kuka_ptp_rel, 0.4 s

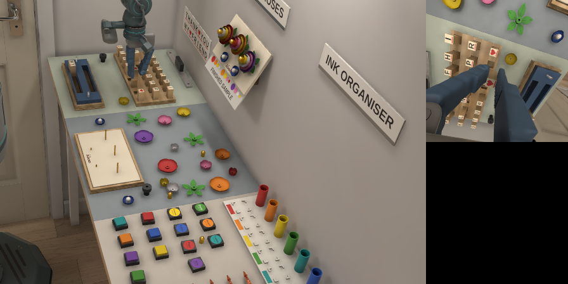R joints 8 44 103 0 32 -81, 578 -75 949, 1 0 -100, -96 28 -1, 17. Torso joints 301. Base. Camera -222 -1349 1886, 54 57 -62, 79 -60 13

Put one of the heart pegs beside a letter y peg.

PTP_REL {A1 -5.97, A2 -4.99, A3 11.17, A4 -0.05, A5 -5.75, A6 6.11}
GRIP(0.0)
